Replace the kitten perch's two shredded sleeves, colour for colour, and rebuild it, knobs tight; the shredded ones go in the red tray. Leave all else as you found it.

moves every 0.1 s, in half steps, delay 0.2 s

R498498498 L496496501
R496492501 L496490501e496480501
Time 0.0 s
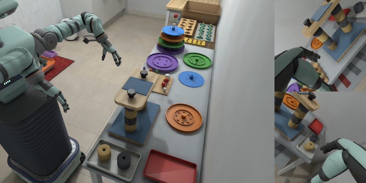C542 R426640380500600500589500454081t513490603i518589604m503590605e370591325 L469646469500600501411500546081t513510603i518411604m503411605e424621548

R494478501e491470507 L496478501e488452504
R494464501500500498500e482446513 L494464501500500498500e480424505
R494452501e480442513 L492452503e478410503
R494450501e483448510 L492450501e480408499
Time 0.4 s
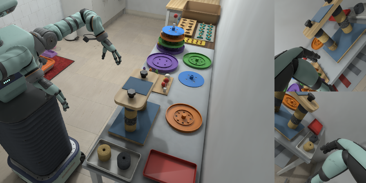C542 R426637380500600500589500454081t513490603i518589604m503590605e369588326 L469643469500600500411500546081t513510603i518411604m503411605e423616548

R498456498e485452510 L496454499e481408497
R500466498e489458508 L498462500e483420496
R498464498e489458508 L498462502e466382489
R498464498e491458507 L499462504e454346472
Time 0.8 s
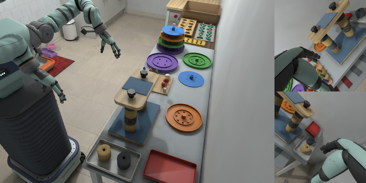C542 R425627381500600500589500454081t513490603i518589604m503590605e364575328 L468633469501600500411500546081t513510603i518411604m503411605e418596548

R496458499e489456510 L496456503500500498500e461362467
R496458499e491454509 L496456499e478400471
R498462498e491456509 L496460499e487420476
R500460498e491456509 L498460500e489426477
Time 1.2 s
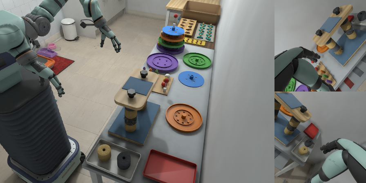C542 R425619381500600500589500454081t513490603i518589604m503590605e362565330 L468625470501600501411501546081t513510603i518411604m503411605e410568543

R500460498e491456507 L500460500e491430477
R498462498e493456509 L500462500e493434477
R498470498e495458509 L498468498500500500500e497438476
R498480498e499468508 L496478499e501448478
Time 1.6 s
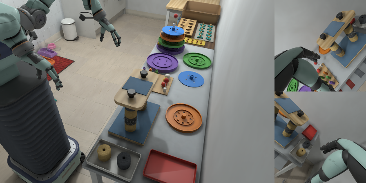C542 R426611380500600500589500454081t513490603i518589604m503590605e360555332 L469617469501600500411500546081t513510603i518411604m503411605e407552539

R498492500e501486504 L498492498e502474486
R498500498 Le501494494
hold
R500494500500500500500
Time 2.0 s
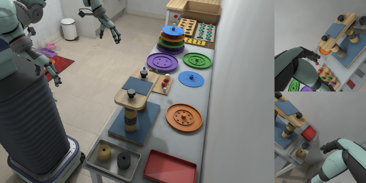C542 R426608381500600500589500454081t513490603i518589604m503590605e359548334 L469614469500600501411500546081t513510603i518411604m503411605e407541534

hold
hold
L499490506498500500500
R496496499 L506486515494502499500
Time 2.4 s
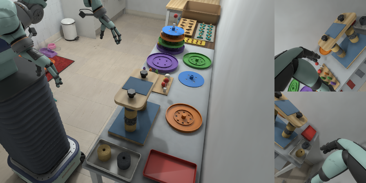C542 R426608380500600500589500454081t513490603i518589604m503590605e359548334 L469614469500600501411500546081t513510603i518411604m503411605e407541535

L511482523491504495500
L514484526487506494500
L515492520483512494500
L512504502481520497500e518602554
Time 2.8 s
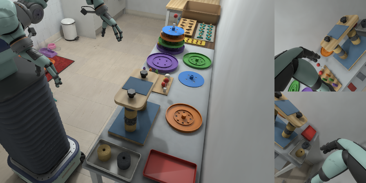C542 R426608380500600500589500454081t513490603i518589604m503590605e359548334 L471612473502600495412504548081t513510603i518411604m503411605e406546540

L506514473479530497500e536622540
L498522438479542495500e553632515
L484524395481552493500e572628480
L467520363483560490500e583616446
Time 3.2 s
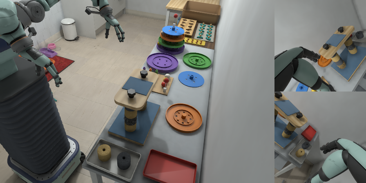C542 R426608381500600500589500454081t513490603i518589604m503590605e359548334 L474615467502597477426517565081t513510603i518411604m503411605e413575552

L448506344486566486500e588598419
L434494340489566481500e582572404
L423490353491562481500e571548399
L422482375493556481500e555528404
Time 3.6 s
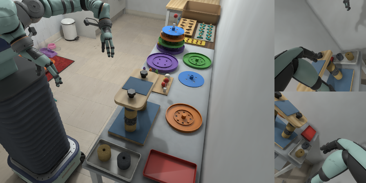C542 R426608380500600500589500454081t513490603i518589604m503590605e359548334 L467618439498595469460528587081t513510603i518411604m503411605e427593542

L431484407496544482500e539518420
L450488442498528488500e525508444
L472492474499514494500e512504472
Le503502492
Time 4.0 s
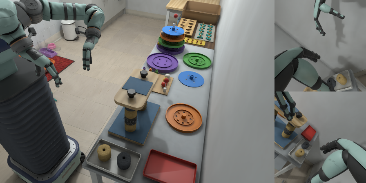C542 R426608380500600500589500454081t513490603i518589604m503590605e359548334 L451616413499594467502533594081t513510603i518411604m503411605e441600519

hold
hold
L498498500
hold
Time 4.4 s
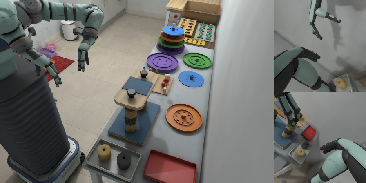C542 R426608380500600500589500454081t513490603i518589604m503590605e359548334 L450615412499594466504534594081t513510603i518411604m503411605e441600518

hold
L496494499
hold
hold
L496496501
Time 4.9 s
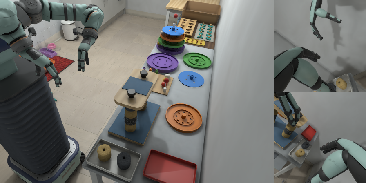C542 R426608380500600500589500454081t513490603i518589604m503590605e359548334 L450615412498594466504534594081t513510603i518411604m503411605e441600518

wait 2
R496498501502500502500
R493502507508502503500
R488506514515504506500e499508494
R483510521523504509500e497508492
